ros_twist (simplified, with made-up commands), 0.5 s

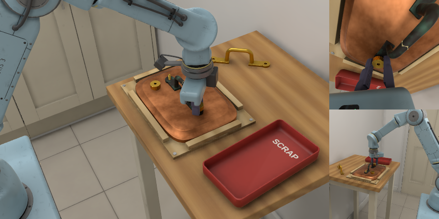R 562 -83 48, 0 0 -100, 68 73 0, 24. Camera 198 -744 709, 29 69 -67, 89 -45 -8

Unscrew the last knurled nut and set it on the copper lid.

twist: {linear: {x: -0.024, y: 0.004, z: 0.000}, angular: {x: 0.01, y: 0.00, z: 2.14}}
gripper: {position: 0.015}
